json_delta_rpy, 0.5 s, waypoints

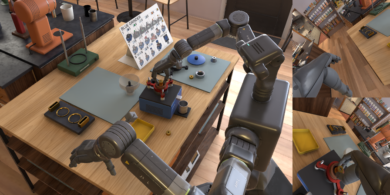R 490 -212 182, -1 -1 -100, 93 37 -1, 17, tips 16 31 124, 23 63 125, 6 63 125, -10 42 56, -22 42 51. L 397 487 409, 0 0 -100, -100 0 0, 96, tips 15 12 123, 21 -106 124, 4 -106 125, -13 -107 122, -28 -104 102. Base. Camera 27 858 1142, 34 -65 -68, -90 -44 -2

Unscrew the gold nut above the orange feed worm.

{"right": {"position": {"x": 1.5, "y": -0.2, "z": 0.7}, "rotation": {"roll": 0.4, "pitch": -0.2, "yaw": 45.7}, "grip": 0.02, "thumb": {"thumb_x": -0.2, "thumb_y": 14.3, "thumb_z": -4.3}, "index": {"index_x": -0.9, "index_y": -6.2, "index_z": -1.7}, "middle": {"middle_x": -0.3, "middle_y": -6.3, "middle_z": -2.6}, "ring": {"ring_x": 0.0, "ring_y": 2.0, "ring_z": -1.0}, "little": {"little_x": 0.3, "little_y": 0.1, "little_z": -0.3}}, "left": {"position": {"x": 0.0, "y": -0.3, "z": 0.1}, "rotation": {"roll": 0.0, "pitch": 0.1, "yaw": 0.0}}}
